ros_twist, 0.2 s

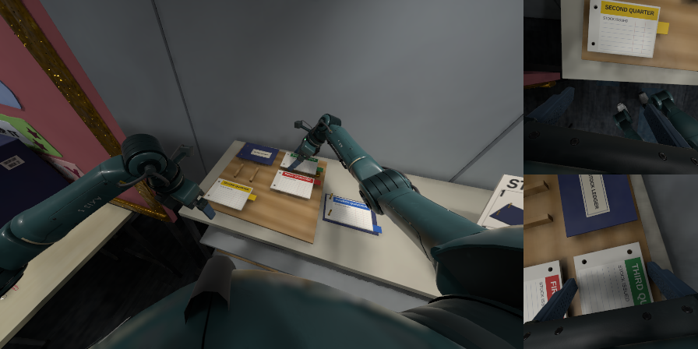R 650 -278 35, 25 40 -88, 84 -54 -1, 110. L 423 105 123, 16 -13 -98, -65 -76 0, 110. Base. Camera 109 -17 520, 70 -15 -70, -21 -98 0

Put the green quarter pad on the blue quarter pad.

right_twist: {linear: {x: 0.000, y: 0.000, z: 0.000}, angular: {x: 0.00, y: 0.00, z: 0.00}}
right_gripper: {position: 0.095}
left_twist: {linear: {x: 0.000, y: 0.000, z: 0.000}, angular: {x: 0.00, y: 0.00, z: 0.00}}
left_gripper: {position: 0.110}
cmd_vel: {linear: {x: 0.000, y: 0.000}, angular: {z: 0.00}}
